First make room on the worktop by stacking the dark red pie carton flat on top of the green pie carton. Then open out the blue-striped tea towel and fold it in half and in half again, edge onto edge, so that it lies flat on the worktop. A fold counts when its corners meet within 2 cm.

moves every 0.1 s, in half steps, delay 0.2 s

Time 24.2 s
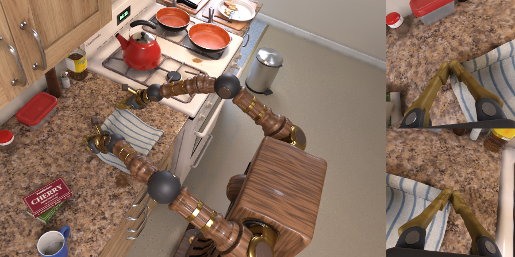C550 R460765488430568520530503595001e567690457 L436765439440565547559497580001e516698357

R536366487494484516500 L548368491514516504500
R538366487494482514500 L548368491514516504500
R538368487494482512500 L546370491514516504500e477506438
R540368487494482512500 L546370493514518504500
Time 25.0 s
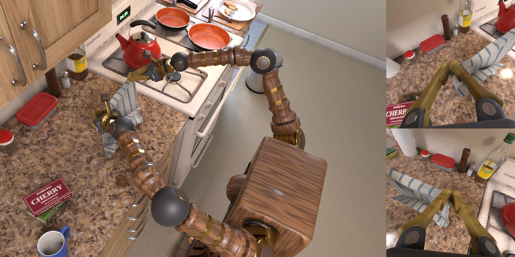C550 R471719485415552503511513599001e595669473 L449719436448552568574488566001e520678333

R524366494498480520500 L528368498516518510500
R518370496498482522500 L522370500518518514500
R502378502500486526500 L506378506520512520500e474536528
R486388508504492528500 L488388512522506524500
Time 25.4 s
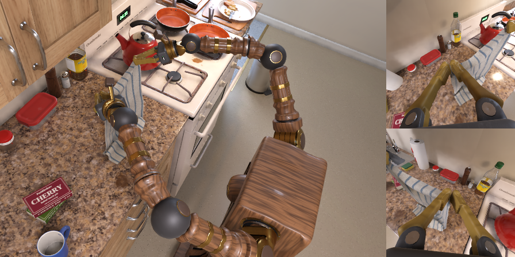C550 R476693484410542490497516599001e605669479 L454693436455542578582485555001e520677325

R464402517506500530500 L466400519524496528500
R450410521508508530500 L452412523524488530500
R442418523509510532500 L448418525527484532500
R448424523508512530500 L452424523525486532500
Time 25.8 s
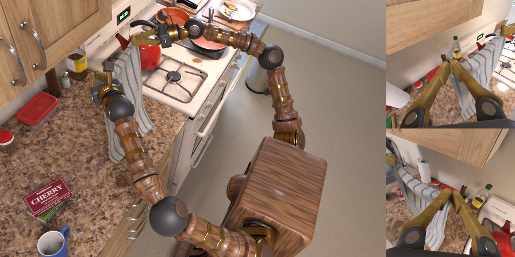C550 R472674487405527488491512599001e604671481 L450674438452525584585490552001e519678327

R466444515506508522500 L472444514516490524500
R490470502504504510500 L496470504506496510500
R524500486500496494500 L528500488494504496500
R550522475496490484500 L554526477484512482500
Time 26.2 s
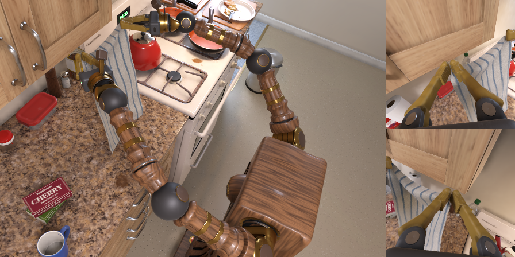C550 R463663491401514494494507600001e594674478 L441662442444508582582496557001e520679337

R566540469494488476500 L570542471478516476500
R571552465494488472500 L578552469476516472500
R573566465494494472500 L581564467476510472500
R579578463494498472500e530496514 L583576465480504474500e493506466
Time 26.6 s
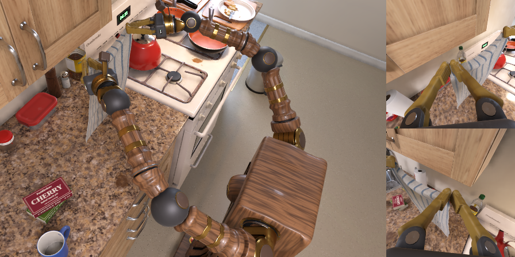C550 R470666488403522488490510599001e599673479 L447667439450520584585493552001e520679333

R583588463492502472500 L585588463482500476500
R587594463492506472500 L585596459484496476500
R587598461492508470500 L587598459484494474500
R589598461494508470500 L589598459484492474500
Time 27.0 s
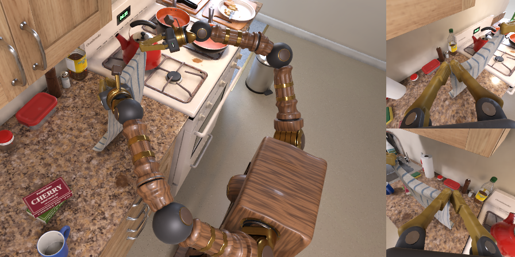C550 R483681481408537486491516598001e612668481 L461680433457538582585486551001e521675321

R589598461494508470500 L589598459482490476500
R589598461495510468500 L589600459480490476500e512488496
R589598461497512466500 L589598457478488476500e510488502
R591596461499512466500 L589598455476488476500e508490510
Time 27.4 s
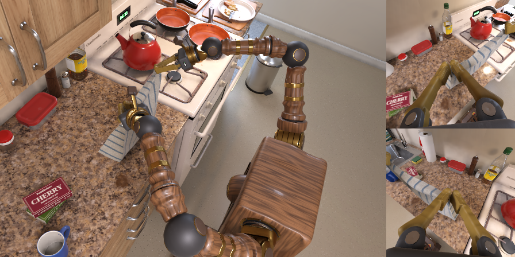C550 R498698475415552488500522598001e623662478 L476698426459551575579479557001e528669313

R593596460499512466500 L589598455474486478500e510488518
R593596462499514464500 L591598457474486478500e508490526
R591598463499514462500e474488472 L589598459472488476500e503492534
R589594463499512460500e468498493 L585598457472488474500e495498538
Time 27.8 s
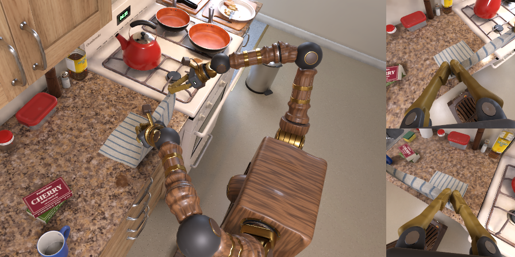C550 R511714469425565493510522597000e630655468 L489713420462565566572477565001e535664310

R585576463503512462500e468498491 L583598459468488473500e485504546
R585572467503510462500e456494479 L583598461466488473500e477510552
R581572465505510462500e446494471 L581598461466490473500e471516558
R577576467503508462500e436498473 L577598461468492473500e465522559
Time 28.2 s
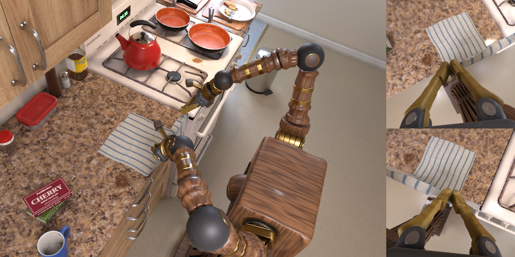C550 R529736462447585498525518595000e629653463 L505733412469582548562480576001e539660313

R574580469501506460500e424506483 L573594465470494472500e459530559
R572586471497506460500e414514497 L571590467472496472500e453536557
R568590471495504460500 L566586469474496474500e449540555
R562582475495502464500 L560580471476496476500
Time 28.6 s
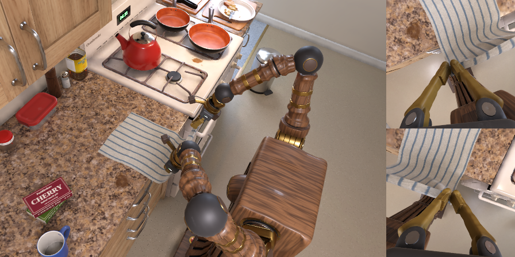C550 R540748457464593502532510594000e625650456 L517749406480593531556485581001e538660321

R550564479498502472500 L548562477482498480500
R536542485498502482500 L534540483488498486500
R520512492 L518512490
R510488496500500500500 L510488496500500500500
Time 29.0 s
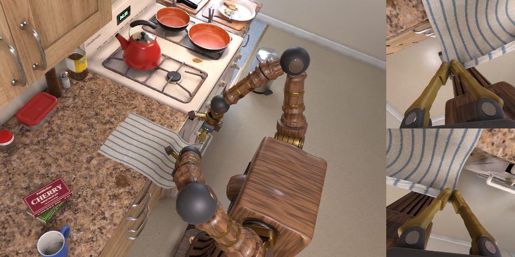C550 R551763452486599500536505593001e614652454 L527763401493598516552489585001e534664329

R504460498500498508500 L504460500506502504500
R502440498500498512500 L502438500510502508500
R500426498500498514500 L500426500512502510500
R498426500500500514500e541506537 L500426502510500510500e501498466
